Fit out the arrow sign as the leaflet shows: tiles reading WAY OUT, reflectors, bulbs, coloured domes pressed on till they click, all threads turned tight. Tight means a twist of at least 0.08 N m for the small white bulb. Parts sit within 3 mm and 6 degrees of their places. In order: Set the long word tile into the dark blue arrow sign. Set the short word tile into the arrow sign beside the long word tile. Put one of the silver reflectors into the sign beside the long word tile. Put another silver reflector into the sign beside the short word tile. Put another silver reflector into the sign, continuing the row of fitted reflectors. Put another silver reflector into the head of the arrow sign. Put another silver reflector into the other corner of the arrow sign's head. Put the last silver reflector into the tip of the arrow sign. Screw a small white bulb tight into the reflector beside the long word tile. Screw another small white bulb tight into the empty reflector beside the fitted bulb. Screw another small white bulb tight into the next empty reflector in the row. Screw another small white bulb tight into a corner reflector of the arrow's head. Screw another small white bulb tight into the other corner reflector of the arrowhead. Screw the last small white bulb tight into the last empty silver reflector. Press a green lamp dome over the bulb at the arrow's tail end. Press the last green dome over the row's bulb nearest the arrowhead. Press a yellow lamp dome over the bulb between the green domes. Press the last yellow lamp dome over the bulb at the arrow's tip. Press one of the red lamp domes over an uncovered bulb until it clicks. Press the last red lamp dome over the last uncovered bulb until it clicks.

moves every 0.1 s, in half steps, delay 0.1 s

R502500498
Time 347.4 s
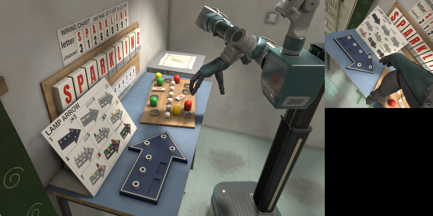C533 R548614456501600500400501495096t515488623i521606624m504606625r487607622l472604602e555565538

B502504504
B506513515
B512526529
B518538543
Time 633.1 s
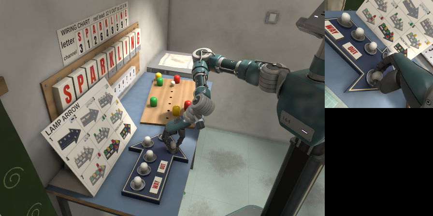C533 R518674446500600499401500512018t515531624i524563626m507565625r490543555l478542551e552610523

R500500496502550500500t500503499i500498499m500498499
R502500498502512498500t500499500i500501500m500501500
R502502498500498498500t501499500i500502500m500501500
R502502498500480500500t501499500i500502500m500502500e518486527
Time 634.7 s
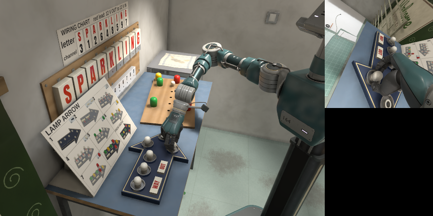C533 R519674447499600501456501410035t515522624i524572626m506572625r490540565l478539559e566606536

R500502496500424500500e475502482
R502502496500414500500
R500500496500404500500
R500500496502396500500e442510444
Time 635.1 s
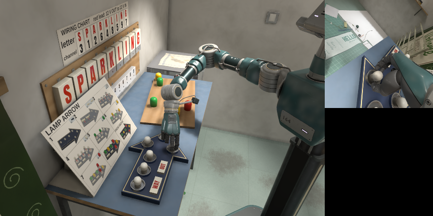C533 R518674447499600501509501400035t515522624i524571626m506572625r490540566l478539560e560606531

R500500496502390500500
R500500496502386500500e437506426
R502504496502384500500
R500500496504384500500
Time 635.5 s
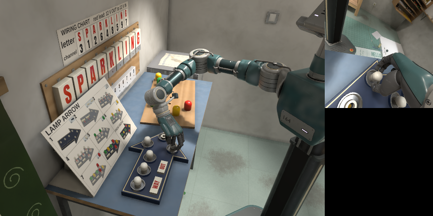C533 R518674447499600499577500436035t515522624i524571626m506572625r490540566l478539560e547608518

R500502498504386500500e455502423
R500502498504386502500
R500500498504392502500t500502500i500496500m500497500
R502500498504430500500t500508500i500490500m500492500
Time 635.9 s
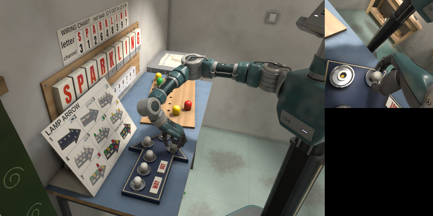C533 R518674447500600499599500513035t515522624i524571626m506572625r490540566l478539560e538609502

R502502498504480500500t500512500i500488500m500488500
R502502500502540502500t500511500i499493500m500494500e509498523
R500502500500588502500t500503499i499495498m500498499
R500504502500610500500t502515495i498490496m499493496r500500498l501500498
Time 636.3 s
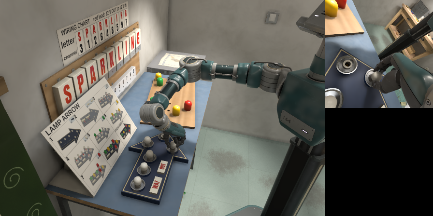C533 R518673447500600500595500532021t514528625i525563627m506564626r490540566l478539560e536609498

R502504502500614500500t504526489i497484494m499486493r500500497e543502579
R502502500498616500500t505531487i497482493m499484492r500500497l501500497
R502502500498616500500m500485493r500500497
R502502500498616500500i496482493m500484493r500500497l501500498
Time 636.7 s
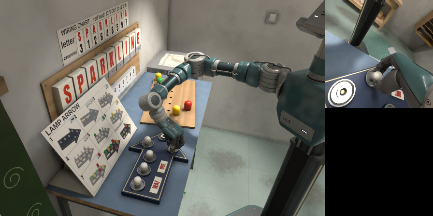C533 R518674447500600501588501453018t513530624i525562626m506563625r490540563l479539557e544609513

R502502500498614500500t506530488r500500497l500500498e573486583
R502502500498610500500r500500497l500500498
R502502500498604500500
R502502500500594500500t507530487r500501497l500501498
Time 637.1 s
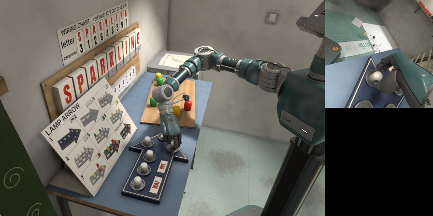C533 R518674447500600500527500404018t513530624i524562626m506564625r490540560l479539554e557607528

R502502500500582502500
R504502498500574502500
R504502498500572500500i496481493r499501499l500501499
R504502496500570500500
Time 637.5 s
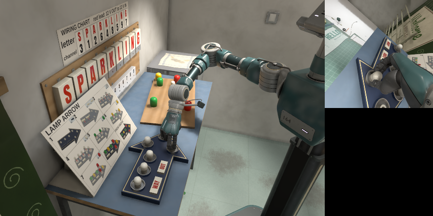C533 R518674447500600501466500406018t514531624i524563626m506564625r490541557l479540552e565605535

R504502496500570500500
R504502496500570500500i497480493r500502499l500501499
R502502496500578500500
R502502496500584500500
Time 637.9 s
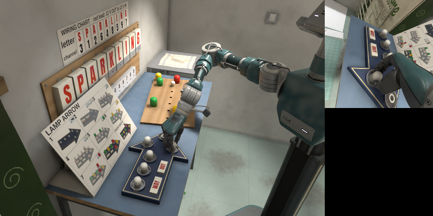C533 R518674447500600501425500434018t513531624i524563626m506564625r490542556l478542552e566606535

R502502496500594500500e456514465
R500502496500606500500t510530488m499482492
R500502496500614500500t513529488i495483493
R500502498500616500500t518529488m497480491
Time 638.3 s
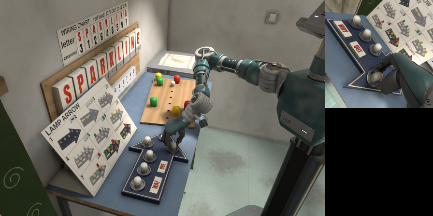C533 R518674446500600499400500495016t506532623i525559625m508565626r490543556l478542551e555610526

R502500502502590498500t523530488i496488495m496479490e454518435
R504500504504548498500t526529488m497478490
Rt530529488i498492496
hold
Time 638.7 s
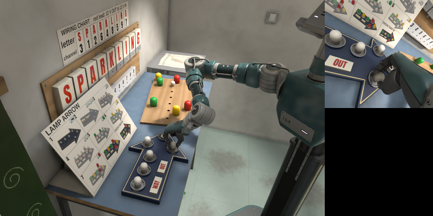C533 R517674445499600500415500552012t501534621i524554624m504567626r490543556l478542551e544614511

hold
R504500506500492500500t515515496i498495498m501488495
R504500506500482500500t499500500i499500500m500499500
R504500506502486500500t498499500i499501500m500501500
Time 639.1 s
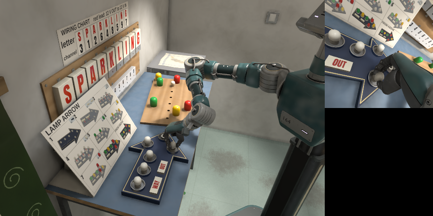C533 R518674445499600500414500550013t503533622i525555624m505567626r490543556l478542551e544614512

Rt499499500i499501500m499501500
Rt500498500i499501500m500501500
R504498506t500498500i499502500m500502500
R504482506t505491501i500512500m501507499r500498504l501498502
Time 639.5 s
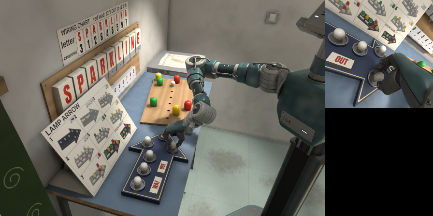C533 R518674445499600500411499545017t501531622i526557625m504569627r490543556l478542551e545614513

R504464504t507497501i498508499m501501499l501498503
R503448516t509493501i498512499m501504499r500499503l501497503
R504448534t507494502i499508501m501503500r500498504l500499505
R504462566t505494501m501502500
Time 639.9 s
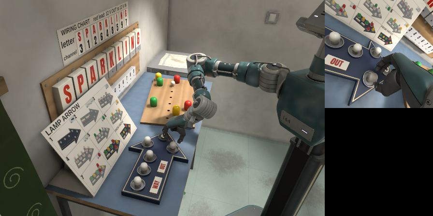C533 R518667448499600501411499545031t509525623i524569624m505573626r490541560l479540554e546611516

R504482592t503497501r500499503l501500503
R505494609t502499500m500499500r500500502l501500502
R507500609r500500502
R505500609t501500500l500500501
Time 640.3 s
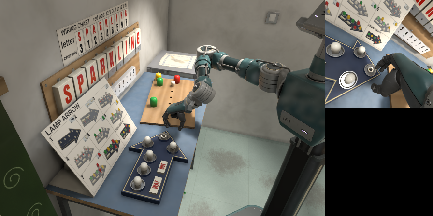C533 R519662466499600500411499545041t514519624i524575625m506575626r490539564l479539558e561606532

R503500608r500501502l500500501
R505500609500500500500e629470557
R505502609e623478542
R503502606
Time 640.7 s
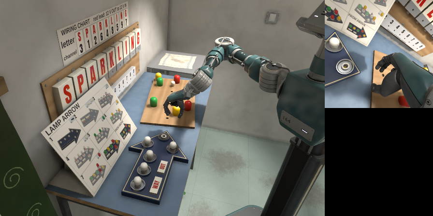C533 R520662489500600500411500545041t515519624i524575625m506575626r490540566l479539560e585600546

R503502606
R505500609
R505500609e584484506
R503502606e572488503
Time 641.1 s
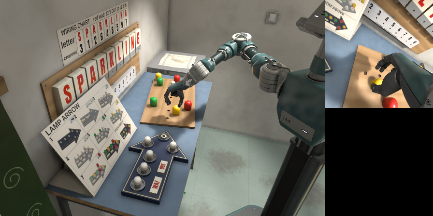C533 R521662513500600500411500545041t515519624i524575625m506575626r490540566l479539560e607596551

R501502606e560488500
R503502606e546488497
R503500606e534486496
R503500606e526492498
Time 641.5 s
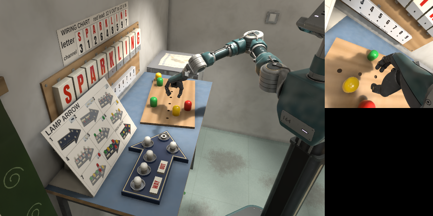C533 R522662536500600500411500545041t515519624i524575625m506575626r490540566l479539560e620593551

R503500606
R505502607
R503502606
R503500606
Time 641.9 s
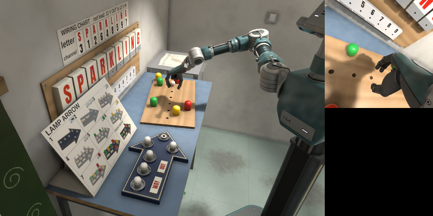C533 R523662559500600500411500545041t515519624i524575625m506575626r490540566l479539560e625591550

R503500606e482522505
R505502607
R503504602502498502500
R502512588
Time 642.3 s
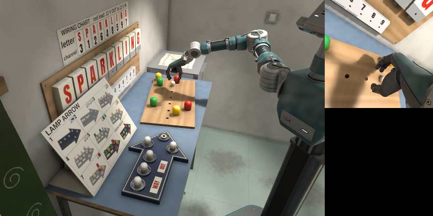C533 R524662583500600499411500545041t515519624i524575625m506575626r490540566l479539560e624593550

R502518566
R502514534
R501504508
hold
